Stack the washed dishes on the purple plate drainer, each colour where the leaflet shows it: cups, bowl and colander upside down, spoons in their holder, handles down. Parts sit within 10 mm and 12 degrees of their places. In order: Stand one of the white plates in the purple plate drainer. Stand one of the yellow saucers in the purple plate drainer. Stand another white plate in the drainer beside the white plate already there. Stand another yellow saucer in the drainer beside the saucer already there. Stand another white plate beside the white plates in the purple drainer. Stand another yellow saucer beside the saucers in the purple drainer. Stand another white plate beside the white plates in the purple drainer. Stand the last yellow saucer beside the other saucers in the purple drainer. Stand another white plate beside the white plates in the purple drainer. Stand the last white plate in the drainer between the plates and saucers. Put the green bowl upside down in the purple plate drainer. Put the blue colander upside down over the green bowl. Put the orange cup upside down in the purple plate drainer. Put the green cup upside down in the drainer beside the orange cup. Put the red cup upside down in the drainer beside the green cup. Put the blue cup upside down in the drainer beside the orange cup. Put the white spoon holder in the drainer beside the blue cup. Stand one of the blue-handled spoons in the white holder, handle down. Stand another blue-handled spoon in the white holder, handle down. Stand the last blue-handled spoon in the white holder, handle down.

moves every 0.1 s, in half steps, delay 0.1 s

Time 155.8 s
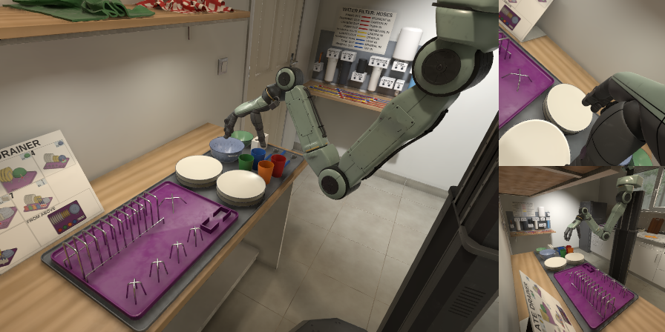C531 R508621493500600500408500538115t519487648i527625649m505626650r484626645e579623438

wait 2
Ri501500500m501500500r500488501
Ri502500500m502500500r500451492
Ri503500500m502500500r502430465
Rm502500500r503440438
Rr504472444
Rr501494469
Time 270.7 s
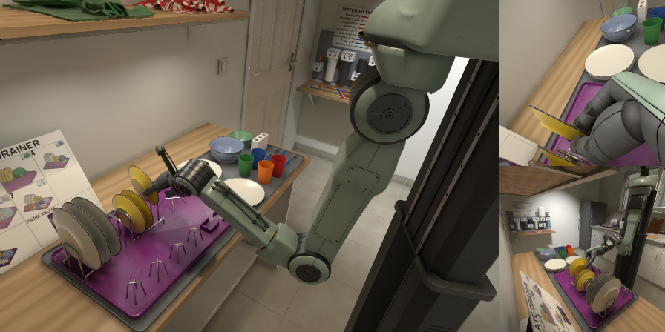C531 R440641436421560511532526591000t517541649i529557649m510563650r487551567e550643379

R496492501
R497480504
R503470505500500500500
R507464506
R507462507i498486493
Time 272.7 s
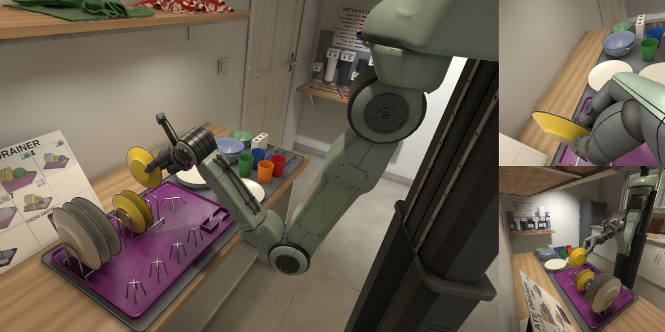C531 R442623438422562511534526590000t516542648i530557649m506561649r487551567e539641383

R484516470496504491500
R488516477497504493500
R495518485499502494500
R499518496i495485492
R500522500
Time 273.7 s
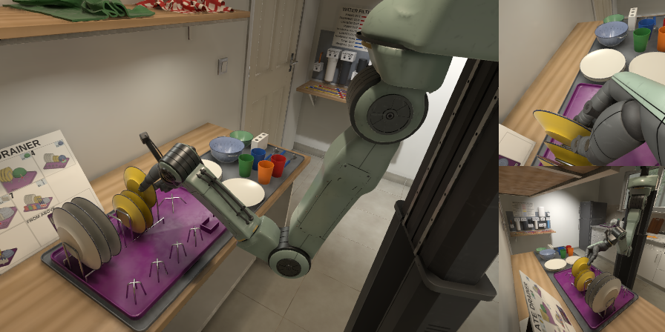C531 R438636432428568512539525588000t516542648i529557649m506561649r487551567e539641381

R504548503i496484492
R502548500
R500544500
R498536498i494482491m501487494
R499524496
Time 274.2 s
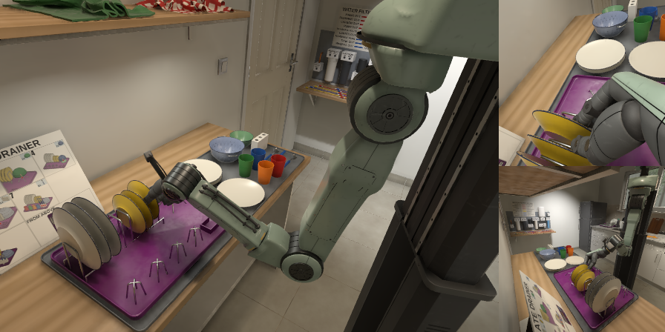C531 R439649433428568513539525588000t517542648i531557649m506561649r487551567e547642380

R497518495
R495508497500500500500m500489494
hold
hold
R498500500500500500500
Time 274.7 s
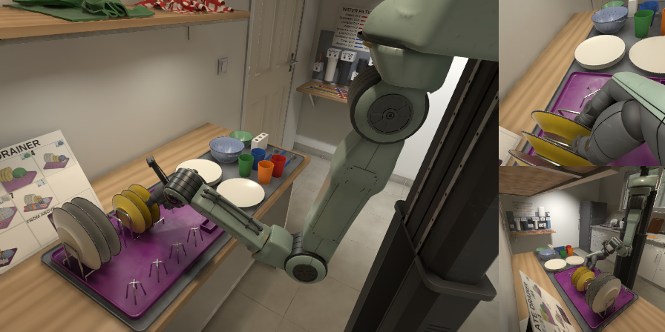C531 R440652433427568512539526588000t516542648i529557649m508561650r487551567e548643379

hold
hold
hold
R500500500500500500500
hold
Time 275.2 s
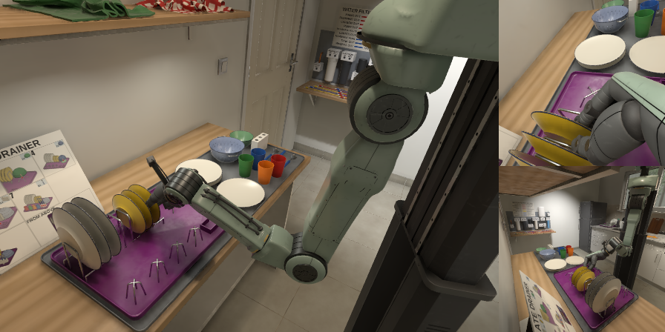C531 R440652433427568512539526588000t516542648i529557649m508561650r487551567e549643379

hold
hold
R500500500500500500500
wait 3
Rt507523492i497486493m499492495
R498502498t503509498i499495498m500497499
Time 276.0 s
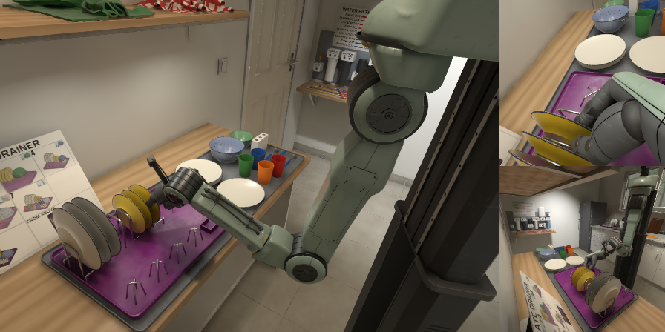C531 R440652433427568511538527588000t516542648i529557649m508561650r487551567e549643379

R497506495502502498500t500499500i501500500m500501500
R495506495i502501500
hold
Rt500498500i500502501m500500499
Rt501496500i500504501m500502500
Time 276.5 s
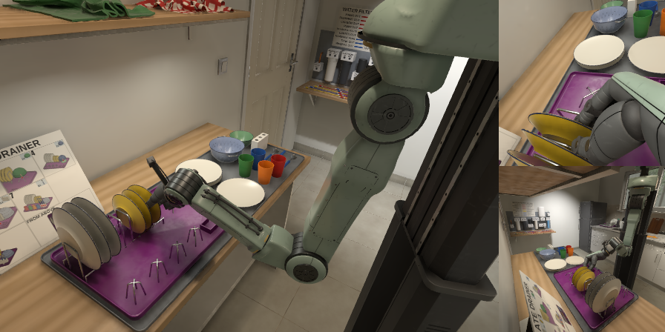C531 R440652433428568512539526588000t515542648i529557649m508564650r487551567e549643379

Rt502492500i501511502m500508500r500499503
Rt504490500i501518501m500511499r500499506
Rt505490500i502518499m500508499r500499507
Rt506489501i503526499m500506500r500499507
Rt506487502i504526501m500501501r500499506
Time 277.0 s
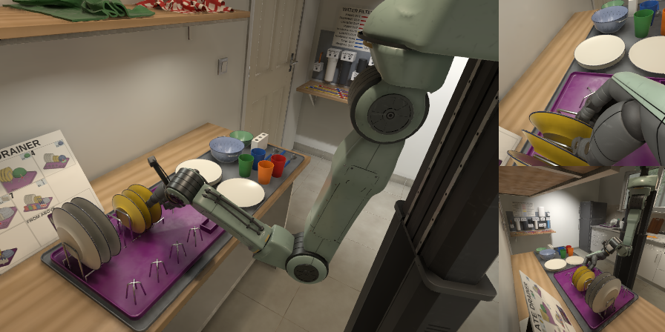C531 R440652433427568512539526588007t518542646i528562645m508574649r487550574e549643379

R491506496t502495502i502512504r500499505
Rt501505500i500493502m500496499r500499501
Rt501515496i499486500m500492496r500500497
Rt502521493i498483497m499489495
Rt501512496i498489497m499493497r500500496
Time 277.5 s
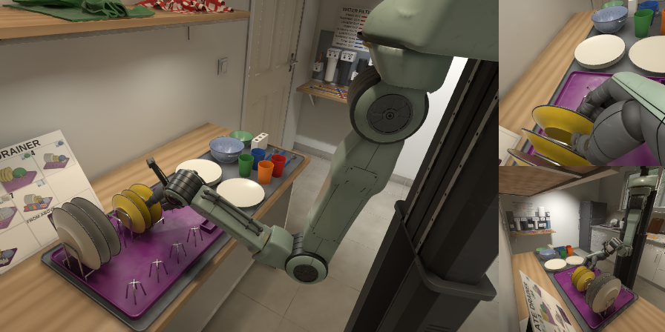C531 R440652433428568512539526588003t521550645i531572649m508571648r487549577e549643379

R496502497t500504499i498492498m500496499r500500497
R496502497t500499501i499495499m500499500r500500497
R503498495t499494502i500498500m500502501r500501497
R510492490t499494502
R524480484t499498501i500496499m500499500r500501498
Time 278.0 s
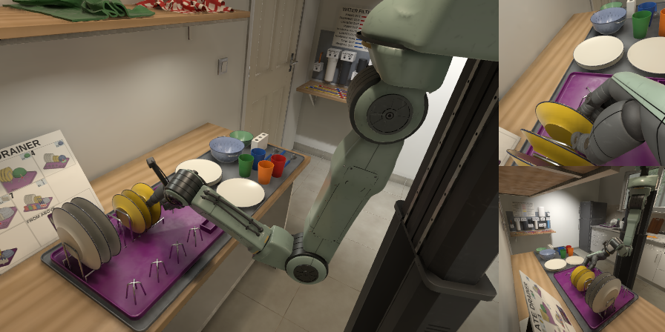C531 R441652432428568513539525588005t520547646i530570650m508571649r487550572e549643379

R536472483500500498500t499493502i500503501m500501501r500499508
R542470496501498494500r500498508
R542470517502494488500i500504501r500499507
R532478553502490478500
R519490588504486470500r500500501
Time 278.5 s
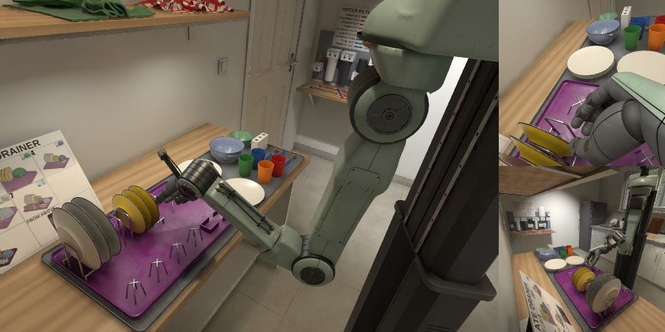C531 R451644433432573511538522590014t519540649i530572650m508572650r487548579e553643378

R510500612505480464500
R503504625506476462500
R500506631503472464500
R498508630503468466500
R496508632502464468500
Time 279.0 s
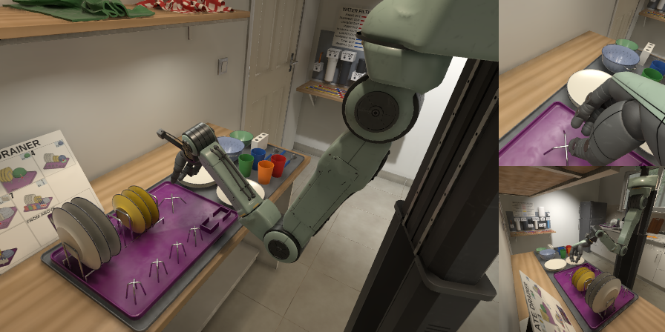C531 R454646465459591500521509597014t519539649i530573650m508572650r487548580e538639392

R494510631500462469500
R495510627500462471500
R493508623501460476500
R493506613500462480500
R496506601501464484500
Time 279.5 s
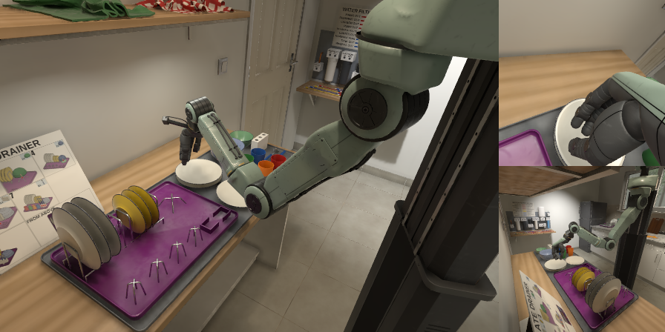C531 R454649500487599488485510598014t519539649i530573650m508572650r487548580e524627417

R495506597501464486500
R496504591502466488500
R497502585504470493500
R499504573503474495500
R501502555503480496500
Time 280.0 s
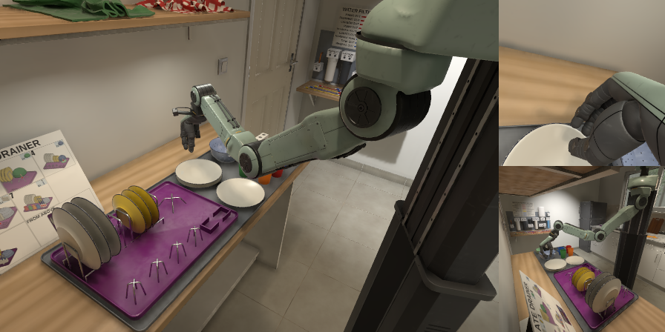C531 R455650525504599486456514589014t519539649i530573650m508572650r487548580e518609438

R500500533502486498500
R498500512
R498500502
R498502498502500500500
hold
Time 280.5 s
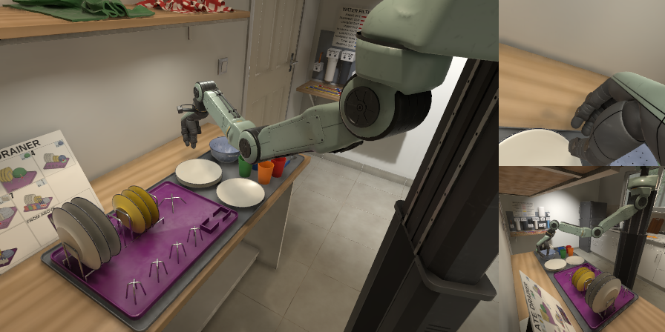C531 R455650532507599488449514585014t519539649i530573650m508572650r487548580e517602445

R498504500t500498500i500503500m500503500
R498514500t500494500i500506500m500507500
R498528500498500498500t500491500i500509500m500509500
R498546500t500489500i500511500m500511500
R498554500498500500500t500491500
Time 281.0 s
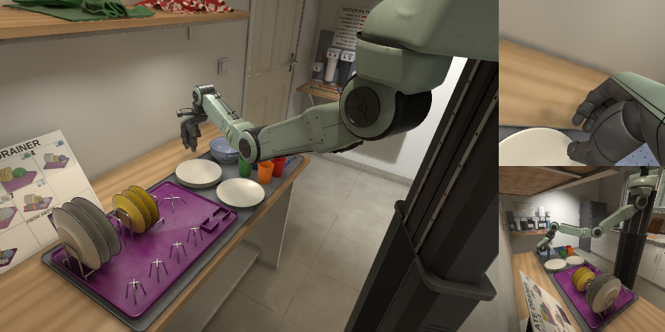C531 R454655532508599487449515584029t519532649i530580650m508580650r487548580e517602445

R500556498498500500500
R500546500
R500536498500500500500m500501500
R501524496
R504514493500500500500
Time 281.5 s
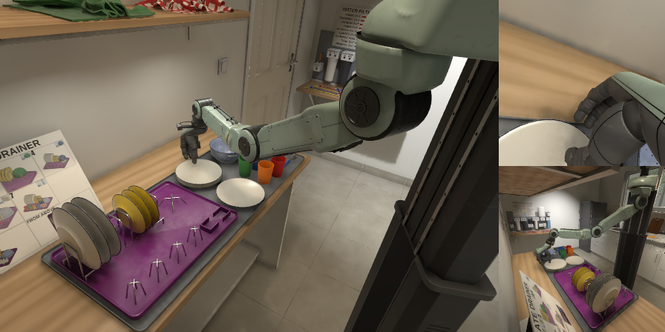C531 R454668531509599486449517584042t519525649i530586650m508586650r487548580e517601445

R509508487498500498500
R512506480495500497500
R513506474493500496500
R516506473489500494500
R518506471487500491500
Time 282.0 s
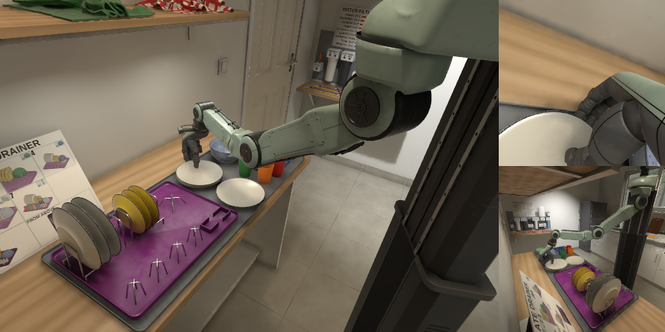C531 R457670526511598481449522583043t519525649i530587650m508587650r487548580e518605443

R518504471486500491500
R518504471486500491500
R518500473487500491500i500499499
R515500475489500494500
R512500480491500494500
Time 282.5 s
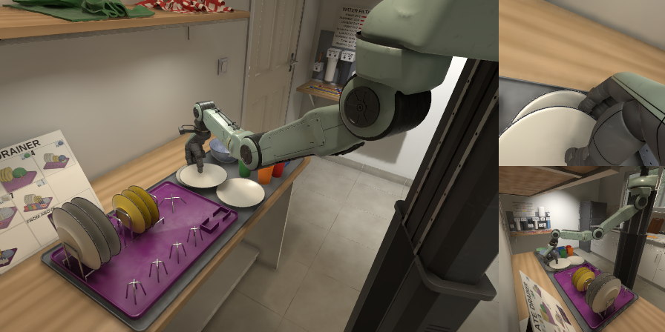C531 R463671518519593470452536580043t519525649i531587650m508587650r487548580e519605442

hold
R497498504496500497500
R491494514i501499500
R485490523502500502500
R484480527505500503500
